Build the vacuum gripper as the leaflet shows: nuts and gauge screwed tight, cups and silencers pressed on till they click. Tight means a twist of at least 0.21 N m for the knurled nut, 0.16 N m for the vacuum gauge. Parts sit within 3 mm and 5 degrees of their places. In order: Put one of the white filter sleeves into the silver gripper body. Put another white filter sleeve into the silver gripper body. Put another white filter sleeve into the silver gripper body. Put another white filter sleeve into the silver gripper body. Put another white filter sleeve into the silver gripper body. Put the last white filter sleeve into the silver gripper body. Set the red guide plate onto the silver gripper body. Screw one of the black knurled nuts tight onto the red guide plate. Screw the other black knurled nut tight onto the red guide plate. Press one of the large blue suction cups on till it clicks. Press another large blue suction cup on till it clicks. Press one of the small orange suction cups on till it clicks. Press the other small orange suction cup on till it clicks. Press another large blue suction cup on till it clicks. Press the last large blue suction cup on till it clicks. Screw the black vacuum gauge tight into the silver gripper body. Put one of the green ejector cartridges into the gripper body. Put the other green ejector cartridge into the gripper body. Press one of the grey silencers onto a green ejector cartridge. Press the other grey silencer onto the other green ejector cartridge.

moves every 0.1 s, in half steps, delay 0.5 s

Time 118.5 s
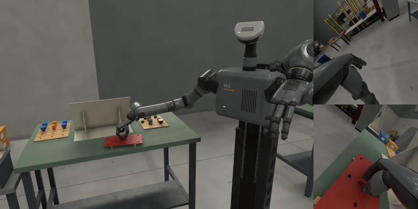C517 R434663607500600499401500486007t517535624i525561624m506557625r487540567e546607625 L583564407501600500572499570096t517513622i529394623m506393625r482393621e682556430

Rt503522492i499490496m500489495
Rt503524490i499488495m500489495r500500497
Ri499487495m500489495r500500497
Rm500488495r500500497
Rr500500497
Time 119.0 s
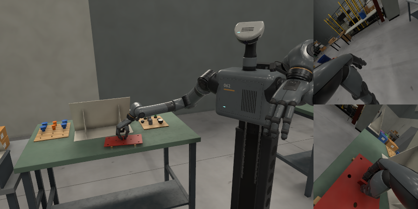C517 R434663607500600499401500486006t517535623i524557625m506557624r487540567e546607625 L583564407501600500572499570096t517513622i529394623m506393625r482393621e682556430

Rm500488494r500500497
hold
Rr500501497
hold
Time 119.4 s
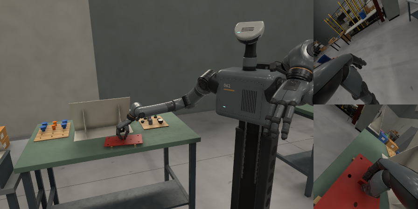C517 R434663607500600499401500486002t516537623i524556624m506556624r487540563e546607625 L583564407501600500572499570096t517513622i529394623m506393625r482393621e682556430

R500488500
R500466500r500501499
R506448484500494500500
R516438456500484500500
R526446430500476500500i499487494r500501499
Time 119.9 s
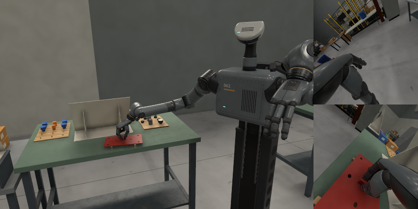C517 R434663607500600499401500486002t516537623i524556625m506556624r487540559e546607625 L583564407501600500572499570096t517513622i529394623m506393625r482393621e682556430

R533462411502468499500
R536474402502464499500
R538476402500464500500
R540476401498464501500
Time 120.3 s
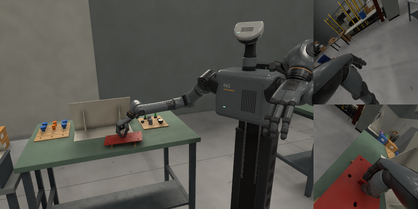C517 R434658606500600499401500485002t517537623i524556625m506556624r487542557e546605627 L583564407501600500572499570096t517513622i529394623m506393625r482393621e682556430

R542476400500464500500
R543476402500464500500
R545476402499464498500
R544476406499464498500e472486498
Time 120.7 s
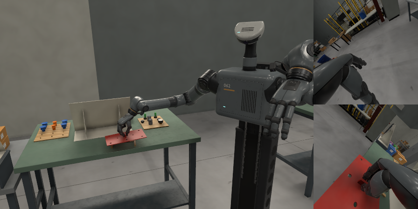C517 R441649588500600501407500463002t517537623i524556624m506556624r486543556e547603629 L583564407501600500572499570096t517513622i529394623m506393625r482393621e682556430

R546476406500464500500e467486495
R546476406500464500500
R548476405500464500500
R550476406498464501500
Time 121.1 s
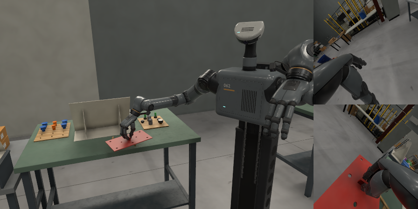C517 R450644567499600500420500440002t517537623i524556624m506556624r486543556e545601629 L583564407501600500572499570096t517513622i529394623m506393625r482393621e682556430

R551478408498464501500
R552476408499464498500
R553474410499464498500
R553476410500464500500
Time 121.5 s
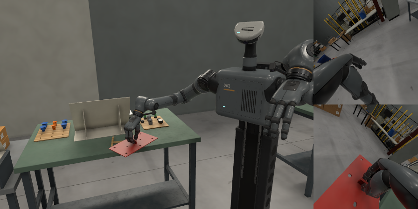C517 R461639544500600501442501419002t517537623i524556624m506556624r486543556e535598627 L583564407501600500572499570096t517513622i529394623m506393625r482393621e682556430

R555476409498464501500
R556474411498464501500
R558474412500464500500
R558476412499466498500
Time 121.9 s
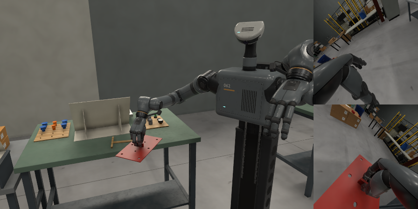C517 R471636526500600501463500407002t517537623i524556624m506556624r486543556e528597623 L583564407501600500572499570096t517513622i529394623m506393625r482393621e682556430

R559476414499466498500
R560476414498464501500e464516417
R561476416498466501500
R562476418498466499500
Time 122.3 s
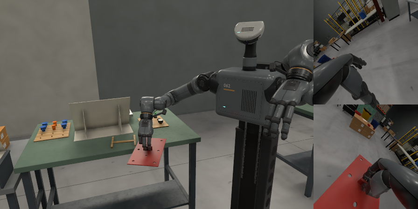C517 R483631507499600501489501401002t517537623i524556624m506556624r486543556e516596613 L583564407501600500572499570096t517513622i529394623m506393625r482393621e682556430

R556478428499470498500
R549482438500474500500
R541482449498478501500
R532486460498482499500
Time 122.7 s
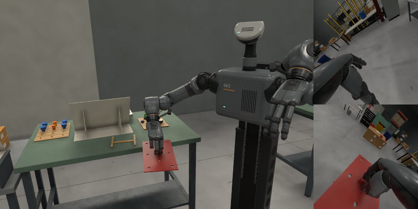C517 R496626488499600501516501401002t517537623i524556624m506556624r486543556e507598596 L583564406501600500572499570096t517513622i529394623m506393625r482393621e682556430

R527488469500486500500
R517492480500492500500
R508494491
hold
